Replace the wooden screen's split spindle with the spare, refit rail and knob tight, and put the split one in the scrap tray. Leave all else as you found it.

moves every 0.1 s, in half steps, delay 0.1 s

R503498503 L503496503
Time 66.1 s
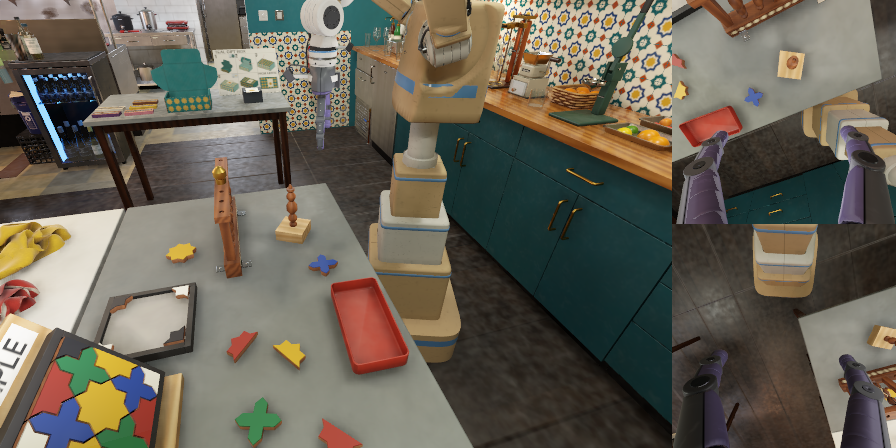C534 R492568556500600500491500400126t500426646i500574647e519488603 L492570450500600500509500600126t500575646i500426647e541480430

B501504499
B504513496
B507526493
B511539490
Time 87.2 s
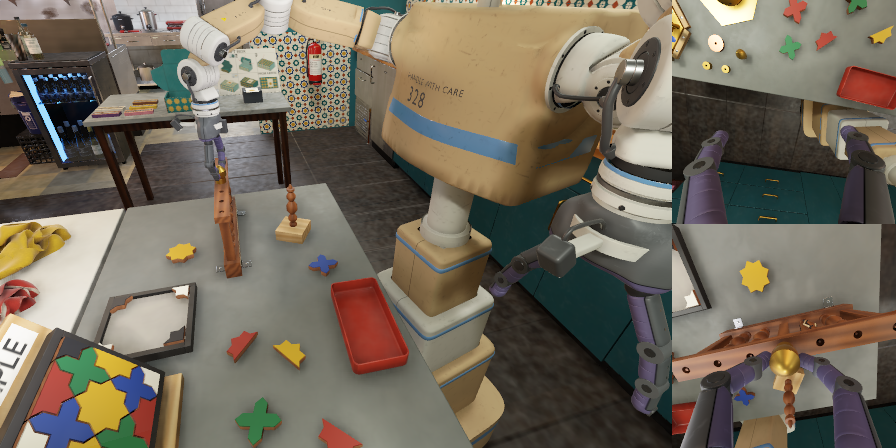C534 R424597453500600500489500599026t500479645i500522646e463507489 L554569304500600500453500588126t500575646i500426647e606480314

hold
hold
R503496503499500501500
hold
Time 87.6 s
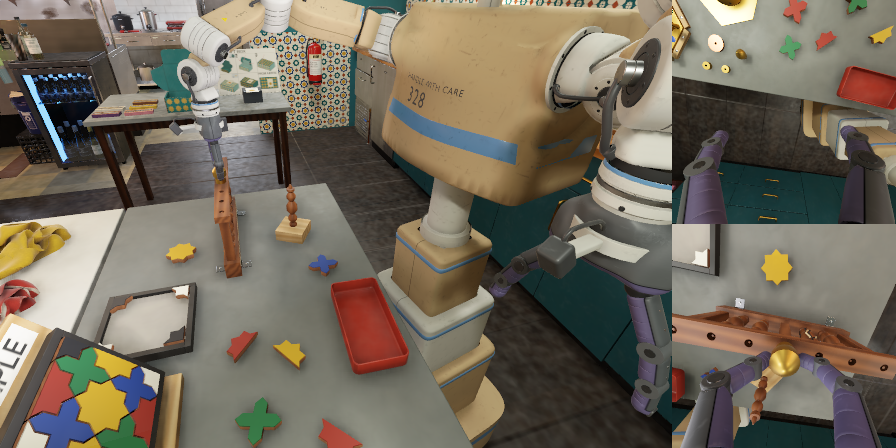C534 R424597453500600500458500591026t500479645i500522646e463506488 L554570304500600500453500588126t500575646i500426647e606480314

hold
R501496504499502499500t500530485i500456475
Rt500511496i500483494
R503496503500502500500t500499500i500501500
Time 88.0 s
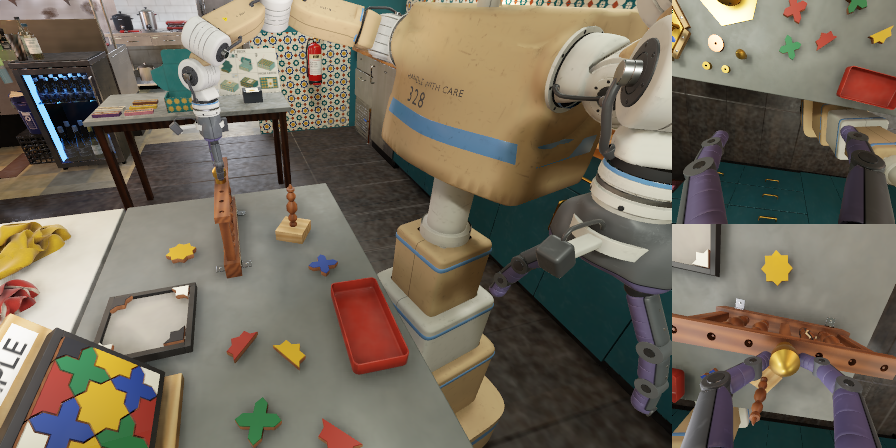C534 R424597453500600500459500591026t500479645i500522646e463506488 L554569304500600500453500588126t500575646i500426647e606480314

R503496503500508500500t500497500i500503500
R503496503500526500500t500496500i500505500
R503498503500548500500t500493500i500506500
R503498503500576500500
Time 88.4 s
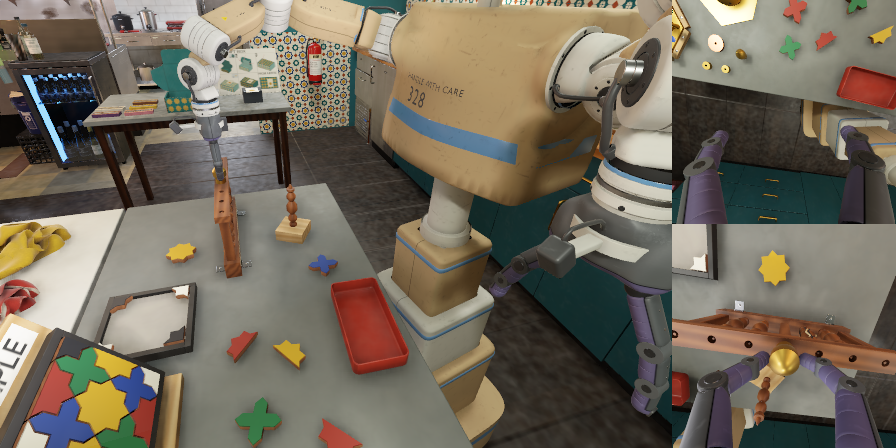C534 R424596453500600500466500594033t500475645i500525646e463506488 L554570304500600500453500588126t500575646i500426647e606480314

R501498501497596500500
R501498501497608500500
R503500503499610499500
R504498504501610499500e499512493
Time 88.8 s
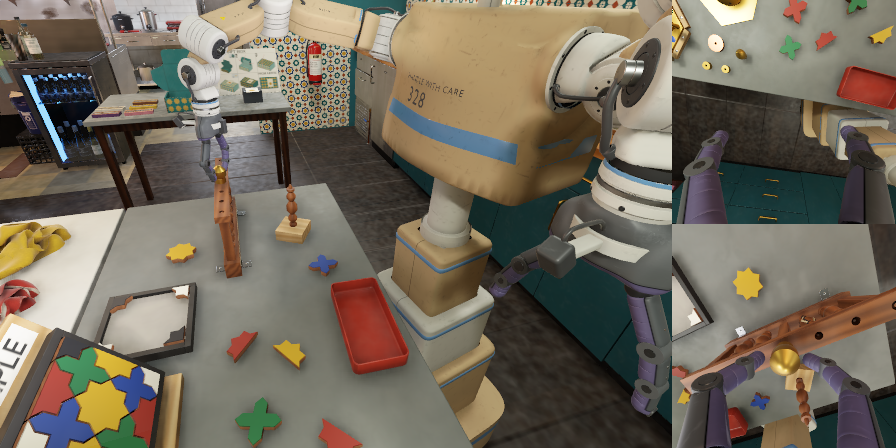C534 R424596453499600499528501596043t500470646i500530646e462510490 L554570304500600500453500588126t500575646i500426647e606480314

R503498503501608499500e500506489
R503496503500608500500e500502489
R503498503500608500500e500504494
R503498503500610500500e501498493
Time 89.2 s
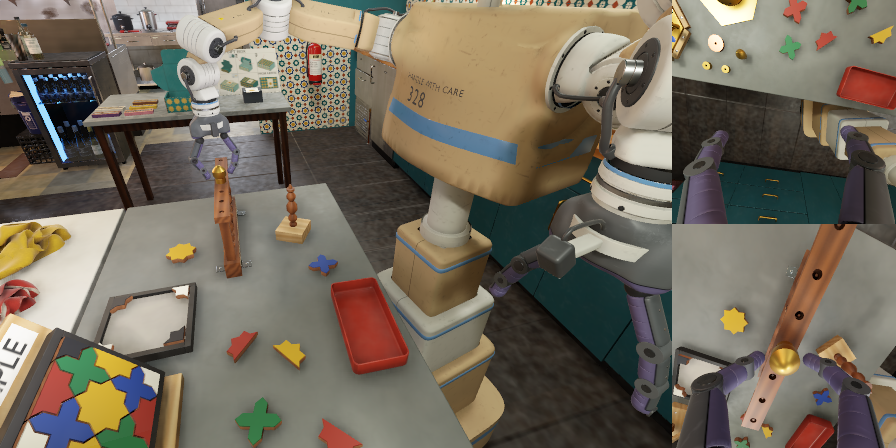C534 R424596453500600500587500549044t500469646i500530646e462511489 L554569304500600500453500588126t500575646i500426647e606480314

R503498503499608499500
R503496503499608499500e500502492
R503498503500610500500e501498493
R503498503500610500500
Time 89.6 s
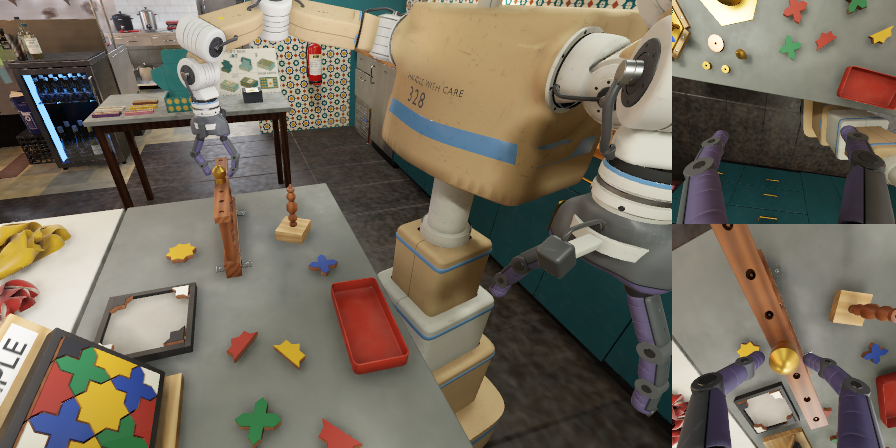C534 R424596453500600499597500475044t500469646i500530646e462511490 L554569304500600500453500588126t500575646i500426647e606480314

R503498500500610500500e500504494
R503498503499610499500e500502492
R503498503499608499500e500502492
R503498503499608499500e501498496
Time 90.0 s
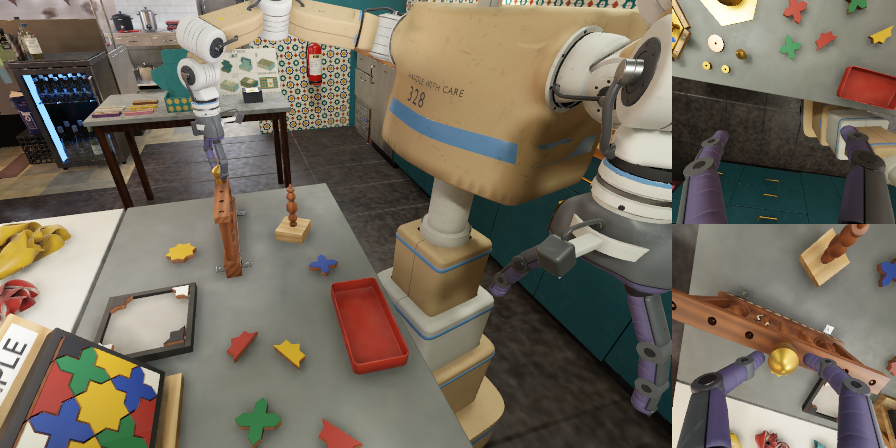C534 R424596453500600500551500414044t500469646i500530646e462511489 L554569304500600500453500588126t500575646i500426647e606480314

R503498503500610500500
R503496503500610500500e500502492
R503498503500610500500e500502494
R503498503500608500500
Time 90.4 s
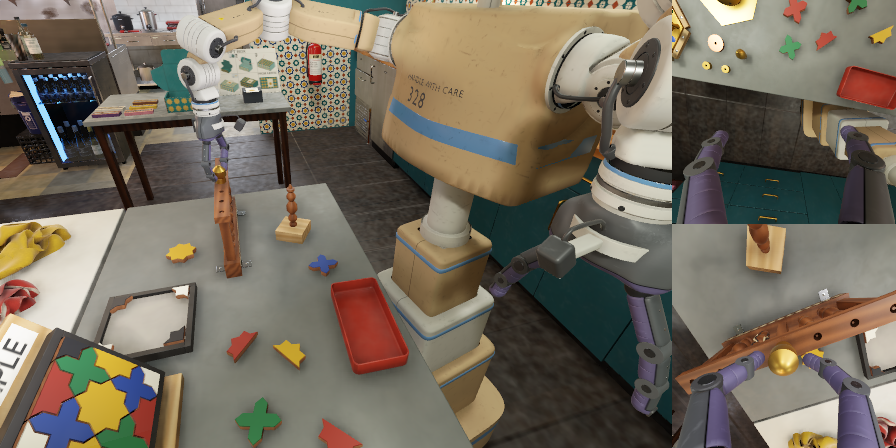C534 R424596453500600500476500403044t500469646i500530646e462511489 L554569304500600500453500588126t500575646i500426647e606480314

R503498503499608499500e500504494
R501498504499610499500e501498496
R501498501500602500500
R503498503500566500500e500502494
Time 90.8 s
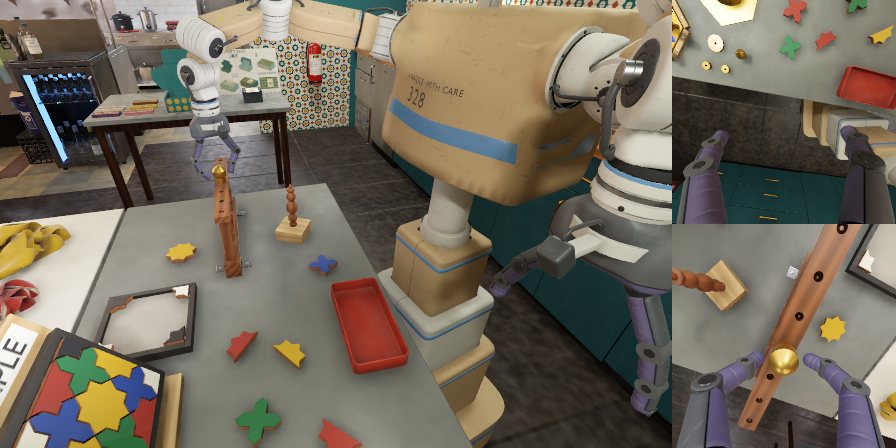C534 R424596453500600500415500448044t500469646i500530646e462511489 L554570304500600500453500588126t500575646i500426647e606480314

R503498503
hold
hold
R503496503t500504500i500496500
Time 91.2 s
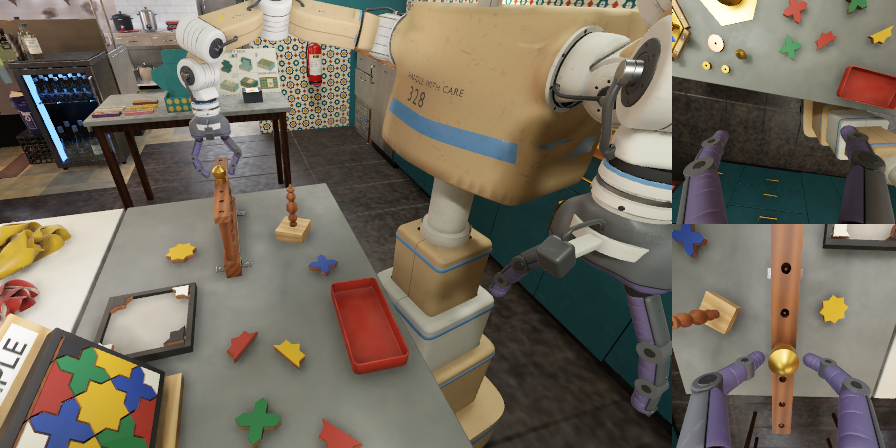C534 R424597453500600500403500474044t500469646i500530646e462511489 L554570304500600500453500588126t500575646i500426647e606480314

R503496503500498500500
R503496503500496500500t500504500i500496500
Rt500504500i500496500
R503498503499498501500t500504500i500496500
R503498503499496501500t500504500i500496500
